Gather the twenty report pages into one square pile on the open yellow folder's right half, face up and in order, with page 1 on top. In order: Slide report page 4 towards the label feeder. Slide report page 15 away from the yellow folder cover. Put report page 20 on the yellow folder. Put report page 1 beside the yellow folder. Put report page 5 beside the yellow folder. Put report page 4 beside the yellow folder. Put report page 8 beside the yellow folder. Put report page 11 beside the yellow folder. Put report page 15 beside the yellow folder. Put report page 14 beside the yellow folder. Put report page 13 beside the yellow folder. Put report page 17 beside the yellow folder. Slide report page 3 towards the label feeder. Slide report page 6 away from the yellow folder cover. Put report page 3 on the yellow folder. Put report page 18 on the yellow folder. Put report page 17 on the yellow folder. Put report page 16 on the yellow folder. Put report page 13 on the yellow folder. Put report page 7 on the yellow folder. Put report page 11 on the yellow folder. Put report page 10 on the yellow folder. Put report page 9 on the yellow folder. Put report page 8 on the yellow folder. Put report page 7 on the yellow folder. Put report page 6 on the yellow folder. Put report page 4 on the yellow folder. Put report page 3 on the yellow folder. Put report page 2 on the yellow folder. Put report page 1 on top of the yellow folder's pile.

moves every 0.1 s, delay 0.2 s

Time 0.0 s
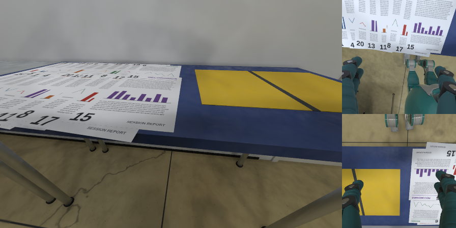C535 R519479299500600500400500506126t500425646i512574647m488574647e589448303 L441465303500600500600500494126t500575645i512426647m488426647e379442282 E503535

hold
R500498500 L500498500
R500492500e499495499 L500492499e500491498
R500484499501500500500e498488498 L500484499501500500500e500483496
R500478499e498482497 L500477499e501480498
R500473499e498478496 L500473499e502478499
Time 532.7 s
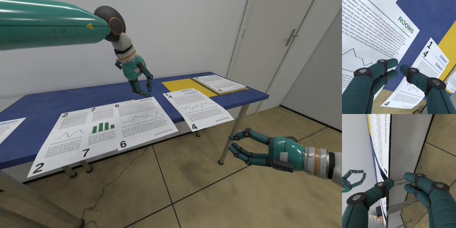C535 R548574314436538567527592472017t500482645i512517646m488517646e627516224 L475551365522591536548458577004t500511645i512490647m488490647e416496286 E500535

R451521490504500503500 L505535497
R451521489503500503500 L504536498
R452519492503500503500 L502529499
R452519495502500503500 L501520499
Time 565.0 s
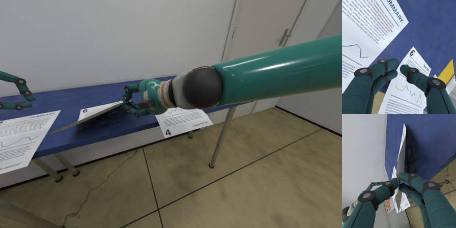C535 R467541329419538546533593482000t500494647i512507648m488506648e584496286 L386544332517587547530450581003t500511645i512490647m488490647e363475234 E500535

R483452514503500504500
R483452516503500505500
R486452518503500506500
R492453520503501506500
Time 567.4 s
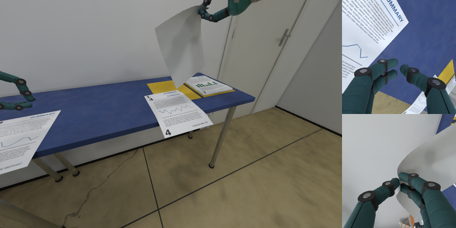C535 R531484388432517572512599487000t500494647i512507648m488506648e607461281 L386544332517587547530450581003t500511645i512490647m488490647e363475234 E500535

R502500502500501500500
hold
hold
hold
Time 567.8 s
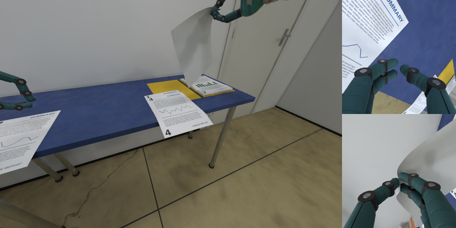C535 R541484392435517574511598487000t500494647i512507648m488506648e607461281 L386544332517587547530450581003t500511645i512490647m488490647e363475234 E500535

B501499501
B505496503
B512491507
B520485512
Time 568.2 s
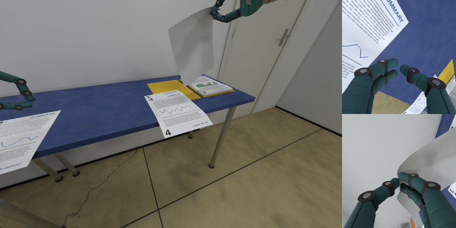C535 R541484392435517574511599487000t500494647i512507648m488506648e607461281 L387544332517587547530450581003t500511645i512490647m488490647e363475234 E500535

B527480517
R502502502 B533475521
B537472524
B541469526
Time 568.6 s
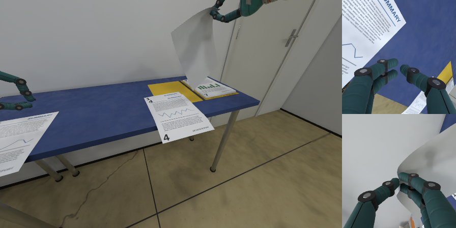C535 R541484392435517574511598487000t500494647i512507648m488506648e607461281 L387544332518587547530450581003t500511645i512490647m488490647e363475234 E500535

B544468528
B546467529
B546467529
B544467528
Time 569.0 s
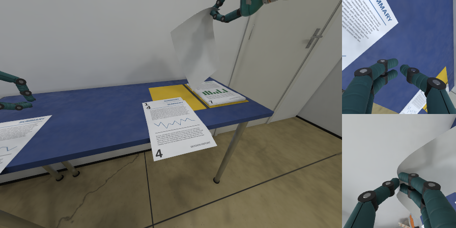C535 R541484392435517574511599487000t500494647i512507648m488506648e607461281 L386544332517587547530450581003t500511645i512490647m488490647e363475234 E500535

B542469527
B538472524
B533475521
B527479518
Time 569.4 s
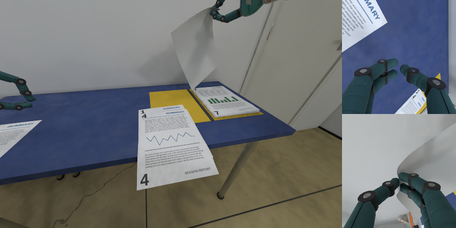C535 R541484392435517574511599487000t500494647i512507648m488506648e607461280 L386544332517587547530450581003t500511645i512490647m488490647e362475234 E500535

B521484514
B514490509
B506495504
hold
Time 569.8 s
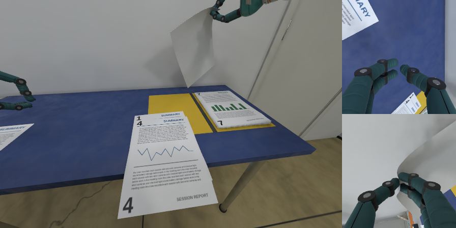C535 R541485392435517574511598487000t500494647i512507648m488506648e607461280 L386544332517587547530450581003t500511645i512490647m488490647e362475233 E500535

hold
hold
hold
hold
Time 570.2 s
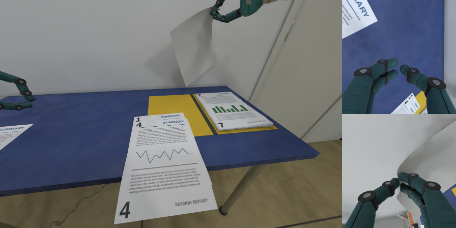C535 R541484392435517574511599487000t500494647i512507648m488506648e607461281 L387544332517587547530450581003t500511645i512490647m488490647e363475234 E500535

hold
hold
hold
hold
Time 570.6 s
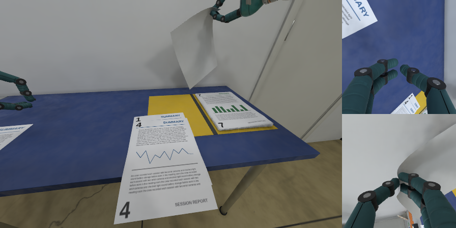C535 R541484392435517574511598487000t500494647i512507648m488506648e607461280 L387544332517587547530450581003t500511645i512490647m488490647e363475234 E500535

hold
hold
hold
hold
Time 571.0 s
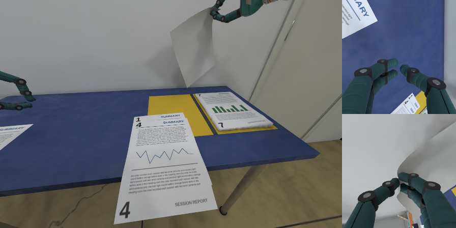C535 R541484392435517574511598487000t500494647i512507648m488506648e607461280 L386544332517587547530450581003t500511645i512490647m488490647e363475234 E500535

hold
hold
hold
hold
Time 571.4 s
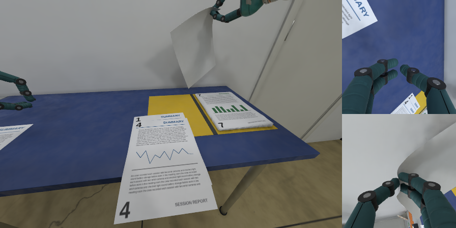C535 R541484392435517574511599487000t500494647i512507648m488506648e607461281 L386544332517587547530450581003t500511645i512490647m488490647e363475234 E500535

R505502496500501500500
R510506492
R512514490500501500500
R513520488499501499500
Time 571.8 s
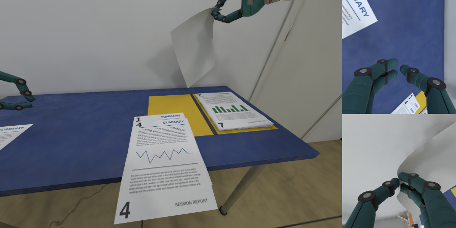C535 R543485391436517575511598487000t500494647i512507648m488506648e608462280 L387544332517587547530450581003t500511645i512490647m488490647e363475234 E500535

R517527483498501498500
R521531477497500497500
R524534472495500496500
R526532470494500495500
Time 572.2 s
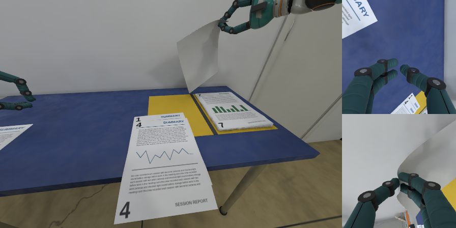C535 R549495385437520575513598484000t500494647i512507648m488506648e615466274 L387544332518587547530450581003t500511645i512490647m488490647e363475234 E500535

R527532469494500495500
R527532469494499495500
R527533470494499495500
R527532471494500495500
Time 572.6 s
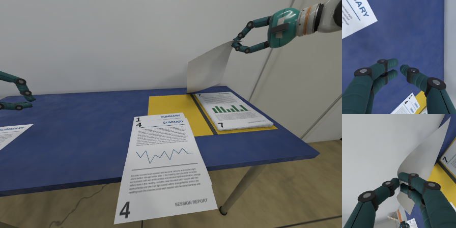C535 R561510371439531573520595476000t500494647i512507648m488506648e624467265 L386544332517587547530450581003t500511645i512490647m488490647e363475234 E500535

R526534471493500495500
R525535472493500495500
R524538474494500495500
R523540476494499494500
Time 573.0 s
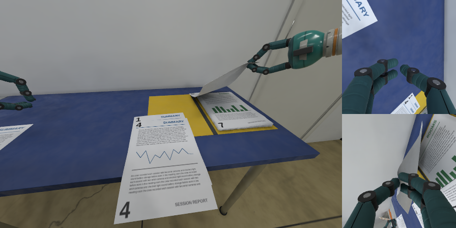C535 R573525358442542569527591467000t500494647i512507648m488506648e630467255 L386544332517587547530450581003t500511645i512490647m488490647e363475234 E500535

R521541479493499494500e502502496
R520542481492500494500e500502500
R517542483493500494500e498506503
R514540486493500494500e497507505
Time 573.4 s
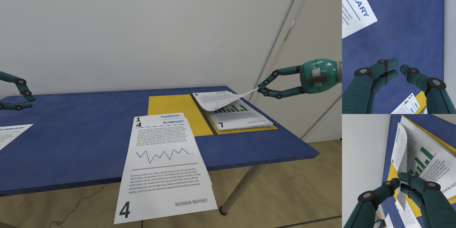C535 R583543348446554564535584459000t500494647i512507648m488506648e633469251 L386544332517587547530450581003t500511645i512490647m488490647e363475234 E500535

R512536489493500494500
R510532491494500495500
R505516495497500497500
hold
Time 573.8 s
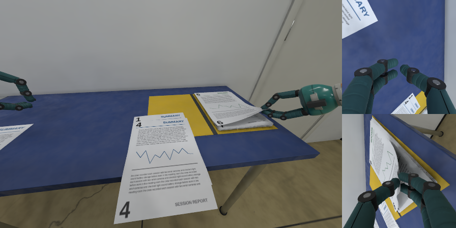C535 R589560342451565558542576451000t500493647i512507648m488506648e632472253 L387544332517587547530450581003t500511645i512490647m488490647e363475234 E500535

R500500500
hold
R500501500
R503502498
R505502496t500507497
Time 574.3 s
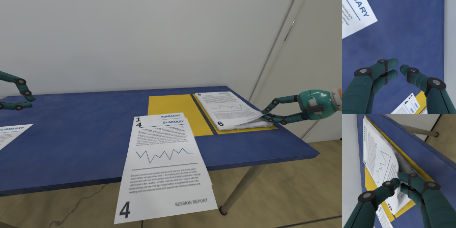C535 R590563341452567557543575449000t500493647i512507648m488506648e631473254 L386544332517587547530450581003t500511645i512490647m488490647e363475234 E500535

R504501497t500503497i500498498m500497498
Rt500496498i500504499m500504499
Rt500492498i500507499m500508499
Rt500492499i500508500m500509499
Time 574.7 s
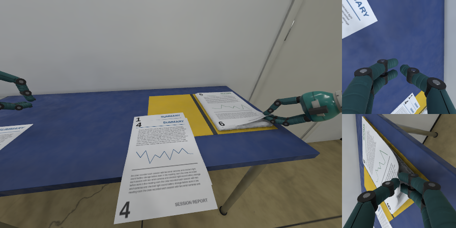C535 R591564340452567557543575449000t500493647i512507647m488506647e632473253 L386544332517587547530450581003t500511645i512490647m488490647e363475234 E500535

Rt500494500m500506500
Ri500502500
hold
R502500498
R511499487
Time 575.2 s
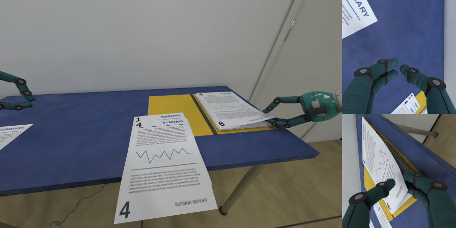C535 R591564340452567557543575449013t500485646i512515647m488514647e632473253 L387544332517587547530450581003t500511645i512490647m488490647e363475234 E500535

R521496474t500498500i500503500m500503500
R525489470503500502500
R523482472505499505500t500498500m500502500
R521476474507498506500i500501500
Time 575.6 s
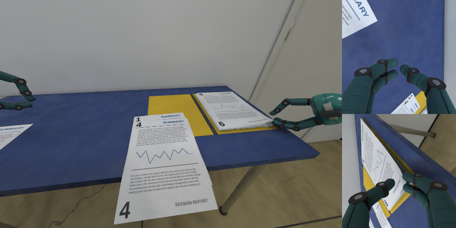C535 R596563334452567557543575449014t500484646i512515646m488515647e635472247 L387544332518587547530450581003t500511645i512490647m488490647e363475234 E500535

R519473478508498507500
R511483487505498505500
R504494496
hold
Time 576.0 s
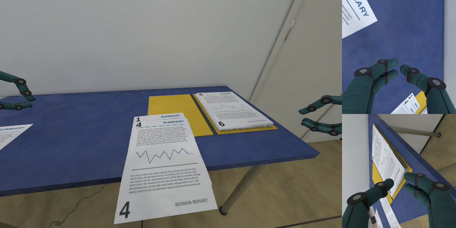C535 R606553322446556562537583457018t500482646i512517647m488517647e640468232 L386544332518587547530450581003t500511645i512490647m488490647e363475234 E500535

hold
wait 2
R499501499
hold
R500501499
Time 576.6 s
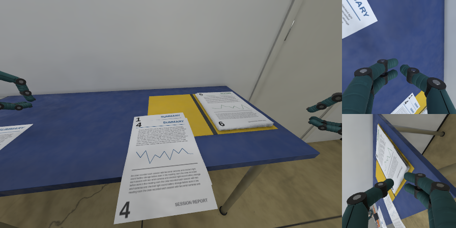C535 R607551321444554563536584459018t500482646i512517647m488517647e640467231 L387544332517587547530450581003t500511645i512490647m488490647e363475234 E500535

hold
hold
hold
R488504480501500501500t500497500i500503500m500503500e502496490
R476507459503500502500e504493479
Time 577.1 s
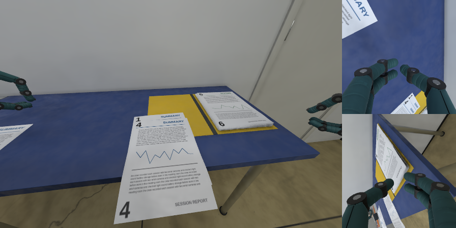C535 R607551321444555563536584459018t500482646i512517647m488517647e640467230 L387544332517587547530450581003t500511645i512490647m488490647e363475234 E500535

R473508451503500502500e504493477
R474508454503500502500e503495482
R480506466502499502500e502498488
R487504478501499502500
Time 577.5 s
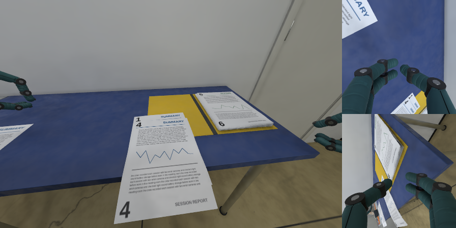C535 R597554304443551565533586462023t500479646i512520647m488519647e641465224 L386544332517587547530450581003t500511645i512490647m488490647e363475234 E500535

R489503483
R489504483501499501500e502505491
R489504483502499501500e502510482 Le500500500
R488504480e502515473 Le500500501
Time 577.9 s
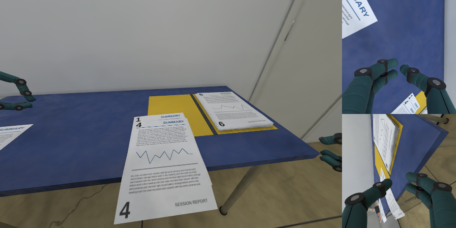C535 R591556294442548565532588464024t500479646i512520647m488520647e642464219 L386544332517587547530450581003t500511645i512490647m488490647e363475234 E500535

R487505476501500502500e501517468 Le500500501
R486503475502500502500e500517466 Le500498501
R485505473502500501500e497517465
R481506468502500502500e494520459
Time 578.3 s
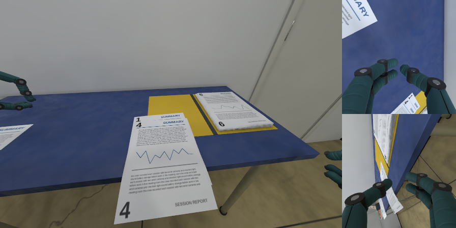C535 R586558285441545567530589466024t500479646i512520647m488520647e642470208 L386544332517587547530450581003t500511645i512490647m488490647e363475234 E500535

R475508461502500503500e490525453
R467512465503500503500e484535453
R459514476503500503500e479544459
R454518486503500502500e475549469
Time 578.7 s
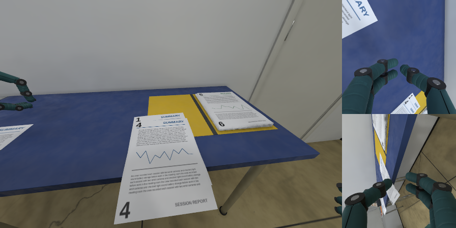C535 R576561270440541568527591469024t500479646i512520647m488520647e640480190 L387544332518587547530450581003t500511645i512490647m488490647e363476234 E500535

R450517493503499502500e472550477
R448519495502499503500e470549485
R449518496503500503500e466546487
R451516500503500502500e466542493
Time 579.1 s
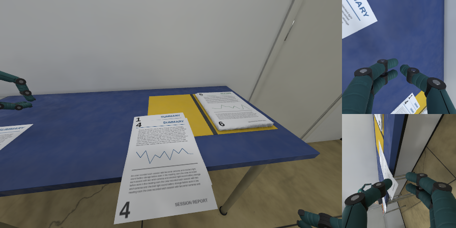C535 R555568265438535570524593474024t500479646i512520647m488520647e629500175 L386544332517587547530450581003t500511645i512490647m488490647e363475234 E500535

R454514507501499501500e469538502
R460509516500499501500
R464505524
R471502526
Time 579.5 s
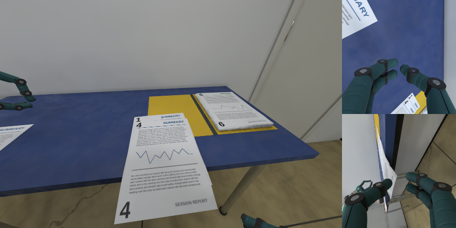C535 R534574266437531571521595477024t500479646i512520647m488520647e614520172 L386544332517587547530450581003t500511645i512490647m488490647e363475234 E500535

R478501524
R486500515
R495500506
R500500500
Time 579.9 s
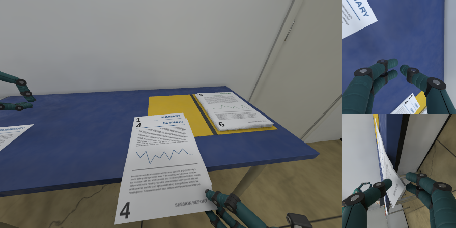C535 R522575277437531571520595477024t500479646i512520647m488520647e608531183 L387545332517587547530450581003t500511645i512490647m488490647e363476234 E500535

hold
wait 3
R500499501
hold
hold
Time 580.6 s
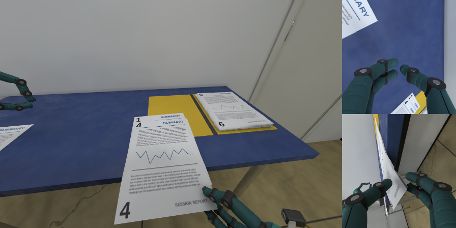C535 R521575277437531571520595477024t500479646i512520647m488520647e608532184 L387545332517587547530450581003t500511645i512490647m488490647e363475234 E500535

Rt500503500i500497500m500497500
Rt500505500i500495500m500495500
Rt500505500i500495500m500495500
Rt500505500i500495500m500495500
Rt500505500i500495500m500495500
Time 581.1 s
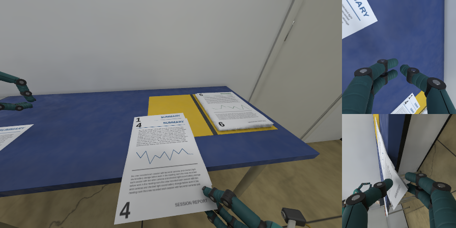C535 R521575278437531571520595477020t500481646i512518647m488518647e608532185 L386545332517587547530450581003t500511645i512490647m488490647e363475234 E500535

Rt500505500i500495500m500495500
Rt500505500i500495500m500494500
Rt500505500i500495500m500494500
Rt500505500i500495500m500494500
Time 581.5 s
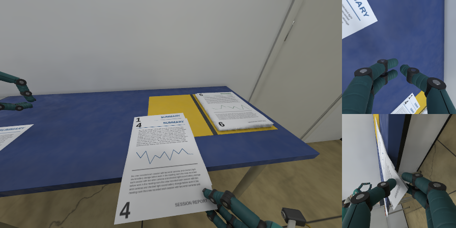C535 R521575278437531571520595477008t500487646i512512647m488512647e608532185 L386545332517587547530450581003t500511645i512490647m488490647e363475234 E500535

Rt500506500i500495500m500494500
Rt500506499i500494499m500493499
Rt500507499i500494499m500493499
Rt500504498i500495499m500496498
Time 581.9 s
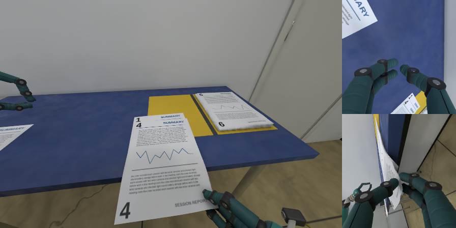C535 R521575278437531571520595477000t500491647i512508647m488507648e608532185 L386545332517587547530450581003t500511645i512490647m488490647e363475234 E500535

Rt500508497i500495498m500494497
R500499500m500493497
R499486502499500499500
R497469504497500497500
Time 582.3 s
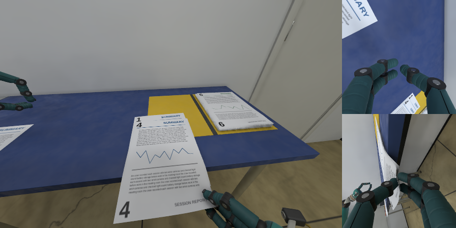C535 R521575278437531571520595477000t500492647i512506648m488506648e608532185 L386545332517587547530450581003t500511645i512490647m488490647e363475234 E500535

R493457509496500496500e519494527
R488453513496500496500e513499537
R484452516497500497500e506504543
R483453519
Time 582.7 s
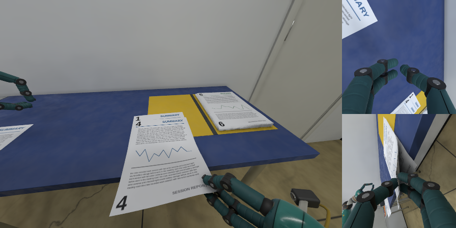C535 R519560280438537569525593472000t500492647i512506648m488506648e613529192 L386544332517587547530450581003t500511645i512490647m488490647e363475234 E500535

R485462517
R489474513501500501500e485513515
R491480511e464526485
R494485508501500501500e448532467
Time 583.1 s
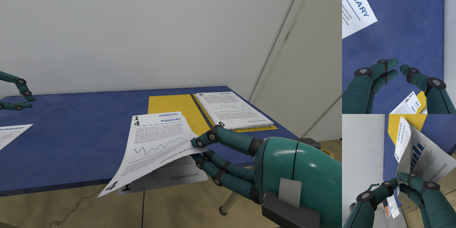C535 R513542287439539569526592471000t500492647i512506648m488506648e614532210 L386544332517587547530450581003t500511645i512490647m488490647e363475234 E500535

R497492504501500501500e464519475
Re487506491
hold
hold
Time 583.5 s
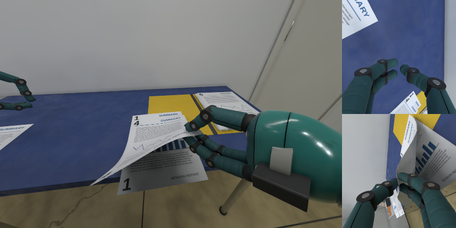C535 R511536290438537569525593472000t500492647i512506648m488506648e598542202 L387544332517587547530450581003t500511645i512490647m488490647e363475234 E500535

hold
hold
hold
R493490509505500505500e501500509
R485479519510500509500e502500522
